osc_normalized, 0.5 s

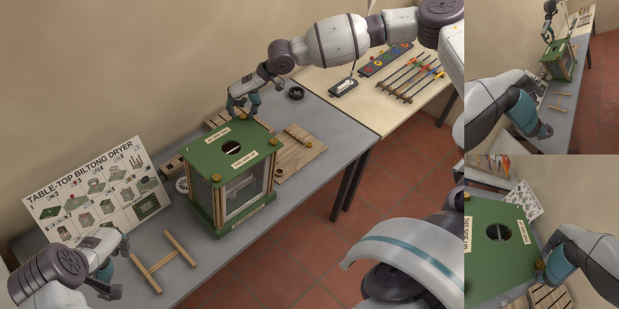R 755 -116 299, -1 -1 -100, 71 71 -2, 21, tips 21 30 153, 22 88 155, 9 54 93. L 457 520 439, 0 0 -100, -70 71 0, 77, tips 21 -9 154, 30 -106 155, 6 -107 154. Base. Camera 11 572 1241, 50 -43 -75, -65 -76 0

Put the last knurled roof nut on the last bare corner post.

[0.003, -0.002, 0.355, 0.000, 0.000, 0.000, 0.66, 0.000, 0.000, 0.000, 0.003, -0.017, 0.001, 0.000, 0.000, 0.000, 0.000, 0.000, 0.000, 0.000, 0.000, 0.000, -0.29, 0.000, 0.000, 0.000, 0.000, 0.000, 0.000, 0.000, 0.000, 0.000, 0.000, 0.000, 0.000]
